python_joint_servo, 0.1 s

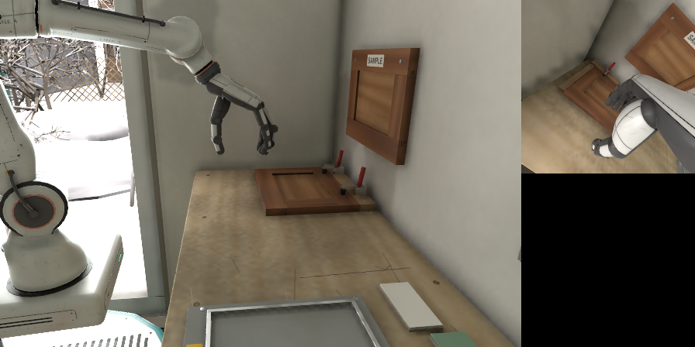R joints -16 -18 117 -26 54 5, 518 118 128, 0 0 -100, 100 3 0, 87, tips 21 12 176, 30 120 178, 5 121 178, -18 121 173, -39 124 156. Torso joints 194. Camera 383 -781 356, 19 93 -32, 98 -20 0
arm.servo_j([-0.273, -0.314, 2.035, -0.446, 0.936, 0.088])
arm.gripper.move(0.087)
arm.move_thumb(0.021, 0.012, 0.176)
arm.move_index(0.030, 0.120, 0.178)
arm.move_middle(0.005, 0.121, 0.178)
arm.move_ring(-0.018, 0.121, 0.173)
arm.move_little(-0.039, 0.124, 0.156)
torso.move(0.194)

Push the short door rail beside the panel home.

arm.servo_j([-0.278, -0.251, 1.994, -0.601, 1.001, 0.331])
arm.gripper.move(0.063)
arm.move_thumb(0.021, 0.025, 0.176)
arm.move_index(0.030, 0.107, 0.178)
arm.move_middle(0.005, 0.109, 0.178)
arm.move_ring(-0.018, 0.109, 0.173)
arm.move_little(-0.039, 0.114, 0.155)
